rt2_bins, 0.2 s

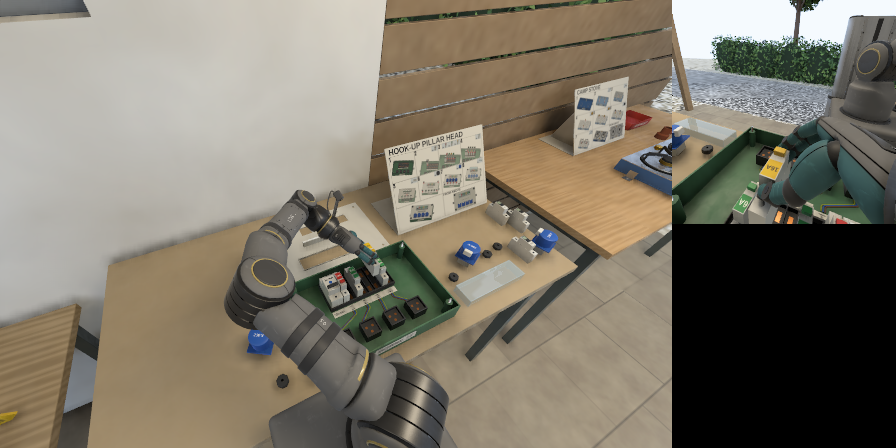R 413 -161 155, -9 -67 -73, -99 -1 13, 40, tips 13 11 105, 18 64 105, 3 63 105. Base. Camera 14 124 731, 64 -30 -70, -43 -90 0

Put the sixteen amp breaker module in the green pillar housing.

0 128 128 117 128 128 128 176 128 128 128 128 128 128 128 128 128 128 128 128
